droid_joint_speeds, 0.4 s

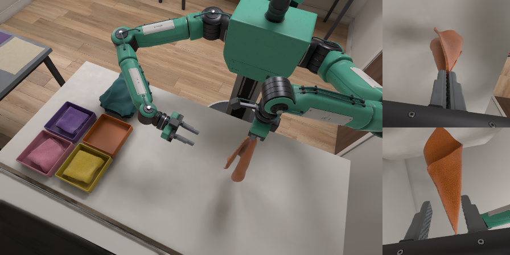R joints 79 57 -91 103 -20 45 -88, 565 -123 233, -3 97 -26, -100 -3 0, 44. L joints 110 26 -84 93 109 -103 -21, 562 78 403, 0 0 -100, -100 1 0, 2. Torso joints 612. Base. Camera 973 9 1049, -47 -17 -86, -40 92 4

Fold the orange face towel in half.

[0.00, 0.00, 0.00, 0.00, 0.00, 0.00, 0.00, 0.60, 0.00, 0.00, 0.00, 0.00, 0.00, 0.00, 0.00, 0.97, 0.000, 0.000, 0.000, 0.000]
